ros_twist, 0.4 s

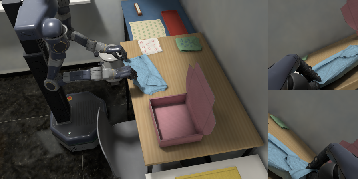R 463 -286 948, 60 -2 -80, 79 16 59, 0, tips 15 38 125, 24 47 125, 6 50 126, -10 43 56, -22 42 51. L 436 -76 901, 55 -31 -77, -81 0 -58, 0, tips 16 -39 125, 25 -49 125, 6 -46 125, -10 -43 56, -22 -42 51. Base. Camera 318 -1222 1996, 10 62 -78, 99 -17 -1

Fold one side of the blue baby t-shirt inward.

right_twist: {linear: {x: 0.081, y: 0.016, z: 0.021}, angular: {x: -0.04, y: 0.59, z: 0.13}}
right_gripper: {position: 0.000}
right_thumb: {thumb_x: 0.000, thumb_y: 0.000, thumb_z: 0.000}
right_index: {index_x: 0.000, index_y: 0.000, index_z: 0.000}
right_middle: {middle_x: 0.000, middle_y: 0.000, middle_z: 0.000}
right_ring: {ring_x: 0.000, ring_y: 0.000, ring_z: 0.000}
right_little: {little_x: 0.000, little_y: 0.000, little_z: 0.000}
left_twist: {linear: {x: 0.028, y: 0.005, z: 0.013}, angular: {x: 0.05, y: 0.58, z: 0.08}}
left_gripper: {position: 0.000}
left_thumb: {thumb_x: 0.000, thumb_y: 0.000, thumb_z: 0.000}
left_index: {index_x: 0.000, index_y: 0.000, index_z: 0.000}
left_middle: {middle_x: 0.000, middle_y: 0.000, middle_z: 0.000}
left_ring: {ring_x: 0.000, ring_y: 0.000, ring_z: 0.000}
left_little: {little_x: 0.000, little_y: 0.000, little_z: 0.000}
cmd_vel: {linear: {x: 0.000, y: 0.000}, angular: {z: 0.000}}
